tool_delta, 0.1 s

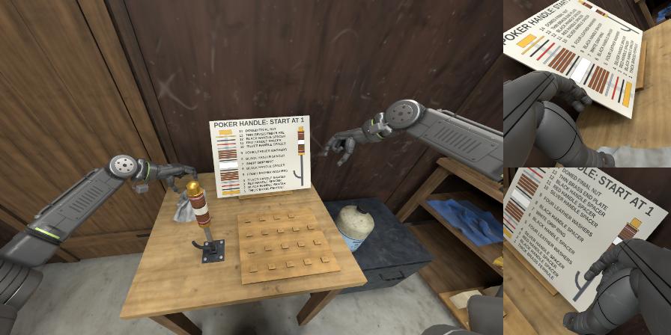R 266 317 449, -30 94 -16, -45 1 89, 28, tips 13 11 105, 12 68 105, 5 36 62, -8 34 55, -18 33 50. L -236 428 440, 30 95 13, -70 31 -64, 60, tips 12 -3 104, 20 -75 105, 6 -75 105, -9 -33 56, -18 -33 50. Base. Camera 564, 0 62 78, 100 0 0

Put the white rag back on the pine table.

done
